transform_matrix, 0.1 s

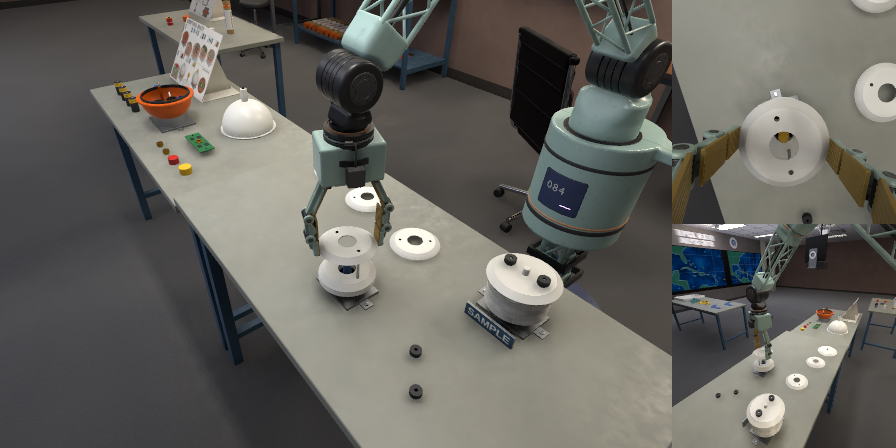R 850 -81 138, 0 0 -100, -92 38 0, 124. Camera 1276 478 729, -46 -64 -61, -81 58 -1
matrix: -0.383 -0.924 -0.001 0.850 -0.924 0.383 -0.001 -0.081 0.001 0.000 -1.000 0.138; gripper: 0.124

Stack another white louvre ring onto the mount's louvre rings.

matrix: -0.383 -0.924 -0.001 0.850 -0.924 0.383 -0.001 -0.081 0.001 0.000 -1.000 0.109; gripper: 0.120
